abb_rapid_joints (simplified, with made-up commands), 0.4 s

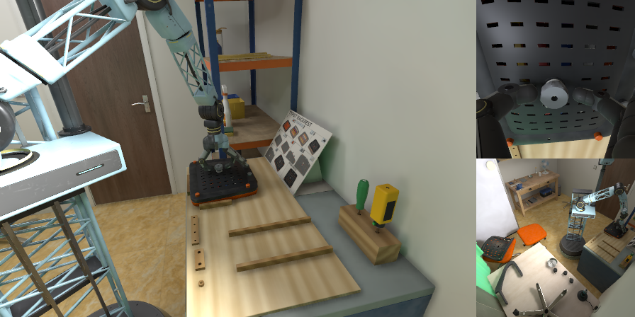R joints -81 52 10 102 -21 26 59, 85 668 80, 2 2 -100, 67 74 3, 48, tips 0 -37 158, 30 122 159, 0 35 160, -30 124 157. Torso joints 688. Base. Camera 798 -8 588, -60 68 -43, 77 64 -5
MoveAbsJ [-80.8,52.5,10.1,101.9,-21.4,26.4,58.5], v10, fine, tool0;
g_MoveTo 48.3;
Set_thumb [0.0,-37.0,157.9];
Set_index [30.3,122.4,159.1];
Set_middle [0.0,34.6,159.9];
Set_ring [-30.3,124.4,156.8];
Set_torso [688.3];
Set_base [0.0,0.0,0.0];

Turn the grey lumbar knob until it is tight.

MoveAbsJ [-71.3,54.5,22.2,102.0,-37.7,29.7,20.2], v150, fine, tool0;
Set_thumb [0.0,-36.4,157.7];
Set_index [30.3,125.3,156.3];
Set_middle [0.0,35.2,159.8];
Set_ring [-30.3,124.4,156.7];
Set_base [0.0,0.1,0.0];
